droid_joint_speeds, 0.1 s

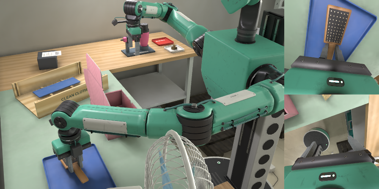R joints 151 80 -126 123 -69 104 -138, 402 -415 207, 0 0 -100, 0 -100 0, 110. L joints 94 18 -98 50 -83 87 -40, 785 175 52, 0 0 -100, -95 -31 0, 23. Torso joints 510. Base. Camera 781 902 733, -26 -82 -50, -95 31 -1

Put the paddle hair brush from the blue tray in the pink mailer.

[-0.01, 0.00, 0.00, -0.01, 0.00, 0.00, -0.01, 0.00, 0.17, 0.63, 0.02, 1.24, -0.02, 0.03, 0.60, 1.00, 0.000, 0.000, 0.000, 0.00]
